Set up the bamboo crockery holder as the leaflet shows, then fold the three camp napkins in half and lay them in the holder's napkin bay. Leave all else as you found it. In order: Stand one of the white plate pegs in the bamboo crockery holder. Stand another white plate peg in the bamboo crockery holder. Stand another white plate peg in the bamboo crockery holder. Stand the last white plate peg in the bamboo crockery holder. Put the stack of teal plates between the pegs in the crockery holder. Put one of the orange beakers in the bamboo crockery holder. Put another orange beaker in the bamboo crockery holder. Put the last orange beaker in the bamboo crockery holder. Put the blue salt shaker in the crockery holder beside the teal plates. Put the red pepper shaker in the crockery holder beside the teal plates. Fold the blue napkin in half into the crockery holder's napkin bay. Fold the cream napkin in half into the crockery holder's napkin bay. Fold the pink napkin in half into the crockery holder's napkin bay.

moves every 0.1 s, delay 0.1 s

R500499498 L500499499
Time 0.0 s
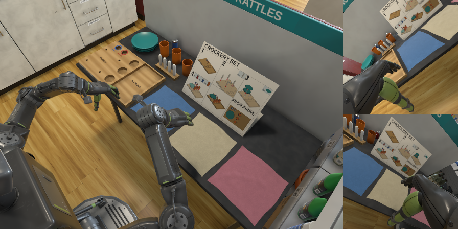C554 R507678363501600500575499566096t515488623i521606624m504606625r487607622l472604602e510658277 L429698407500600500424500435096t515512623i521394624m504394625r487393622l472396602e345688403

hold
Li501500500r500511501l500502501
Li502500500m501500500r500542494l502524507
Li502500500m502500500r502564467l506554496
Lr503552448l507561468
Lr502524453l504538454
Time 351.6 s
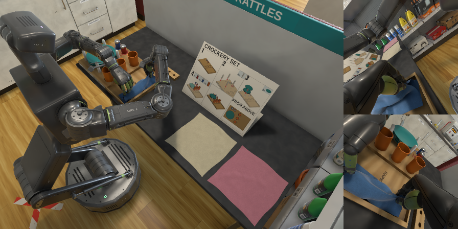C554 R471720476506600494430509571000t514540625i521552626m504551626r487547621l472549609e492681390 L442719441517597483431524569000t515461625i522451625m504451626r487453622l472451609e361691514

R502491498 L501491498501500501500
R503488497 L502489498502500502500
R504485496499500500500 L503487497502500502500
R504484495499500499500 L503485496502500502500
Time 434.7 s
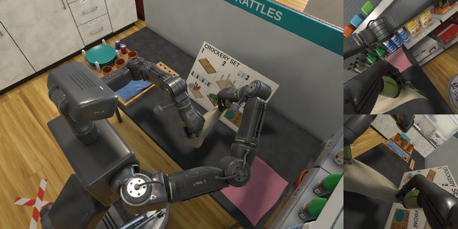C554 R560690396499600500430499571000t513545624i521550626m504557624r487548622l473550610e557670317 L524691361501600499430501572000t516461623i521448625m504452626r487453622l473451609e464670435

R499496501
hold
hold
hold
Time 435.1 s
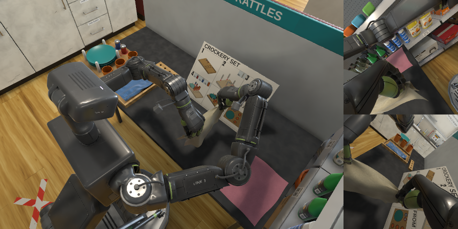C554 R560689397499600500430499571000t513545624i521550626m504557624r487548622l473550610e556670318 L524690361501600499430501572000t516461623i521448625m504452626r487453622l473451609e464670435

hold
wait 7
R498498500
R498498499
R498499499
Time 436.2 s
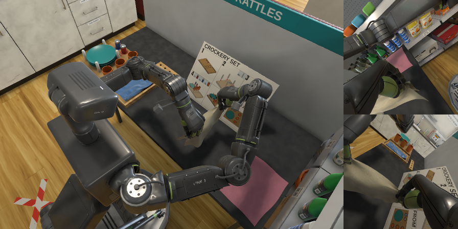C554 R560689397499600500430499571000t513545624i521550626m504557624r487548622l473550610e556670317 L524690361501600499430501572000t516461623i521448625m504452626r487453622l473451609e464670435

hold
R498499500
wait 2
B500503500
B500510500
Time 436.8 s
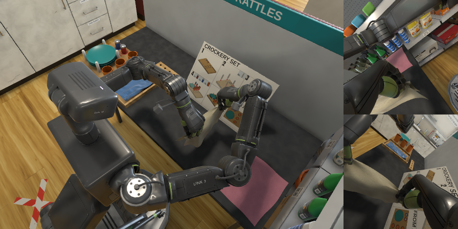C554 R560689396499600501430499571000t513545624i521550626m504557624r487548622l473550610e556670317 L524690361501600499430501572000t516461623i521448625m504452626r487453622l473451609e463670435

B499521500
R496498503 B498532501
B498542501
B498551501
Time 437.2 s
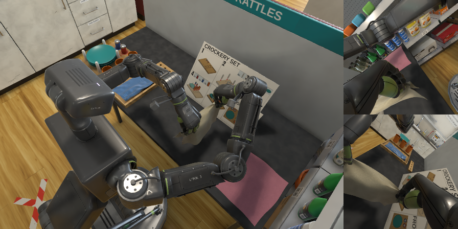C554 R553689404499600501430499571000t513545624i521550626m504557624r487548622l473550610e548670327 L517690368501600499430501572000t516461623i521448625m504452626r487453622l473451609e454670445

B498558501
B498563501
B498566500
B497567500
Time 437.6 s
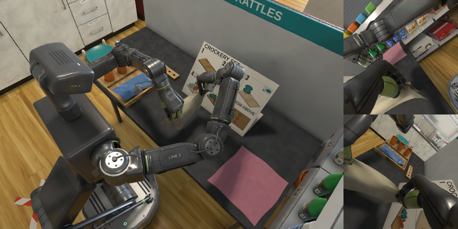C554 R535689423499600500429499571000t513545624i521550626m504557624r487548622l473550610e530670346 L499690387501600499430501571000t516461623i521448625m504452626r487453622l473451609e436670464

B497566501
B497564501
B498560501
L500499499 B498554501
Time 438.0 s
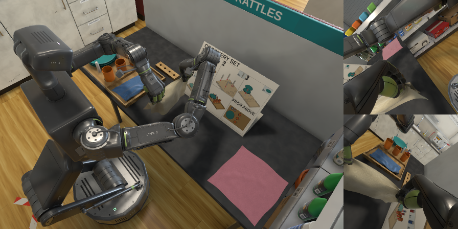C554 R516689443499600500429499571000t513545624i521550626m504557624r487548622l473550610e511670366 L480690408501600499430501571000t516461623i521448625m504452626r487453622l473451609e417670484

B498545501
B498536500
B499526500
B500515500
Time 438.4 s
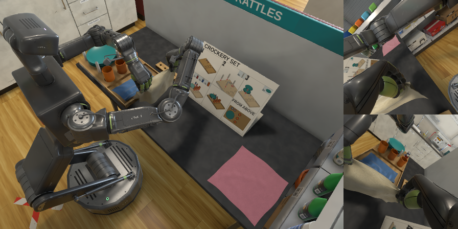C554 R503689457500600500429500571000t513545624i521550626m504557624r487548622l473550610e501670377 L468690421501600499430502571000t516461623i521448625m504452626r487453622l473451609e407670494

hold
hold
hold
hold
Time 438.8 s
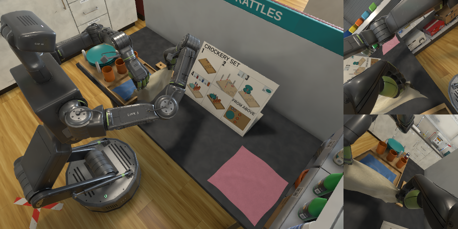C554 R502689458499600500429499571000t513545624i521550626m504557624r487548622l473550610e499670379 L466690423501600499430501571000t516461623i521448625m504452626r487453622l473451609e405669497

hold
hold
hold
hold
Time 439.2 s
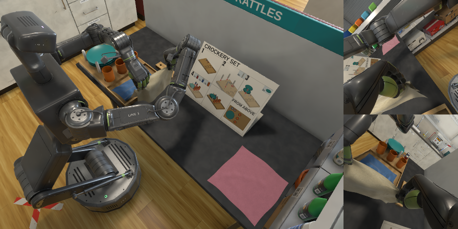C554 R501689459499600500429499571000t513545624i521550626m504557624r487548622l473550610e499670379 L466690423501600499430501571000t516461623i521448625m504452626r487453622l473451609e405669497

hold
hold
hold
hold
